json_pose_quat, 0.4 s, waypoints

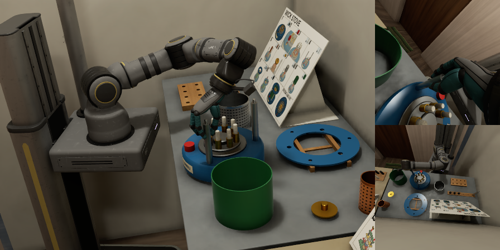R 389 -187 148, 0 0 -100, -91 -40 0, 10, tips 12 28 104, 20 50 106, 5 51 105. Base. Camera 541 -1245 734, -17 87 -46, 99 13 -10
{"arm": {"position": [0.389, -0.187, 0.148], "rotation": [0.000, -0.838, 0.546, -0.001], "gripper": 0.010, "thumb": [0.012, 0.028, 0.104], "index": [0.020, 0.050, 0.106], "middle": [0.005, 0.051, 0.105]}, "base": [0.000, 0.000, 0.000]}

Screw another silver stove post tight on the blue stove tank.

{"arm": {"position": [0.389, -0.185, 0.148], "rotation": [0.002, -0.964, 0.267, -0.005], "gripper": 0.015, "thumb": [0.012, 0.025, 0.105], "index": [0.020, 0.052, 0.106], "middle": [0.005, 0.053, 0.105]}}
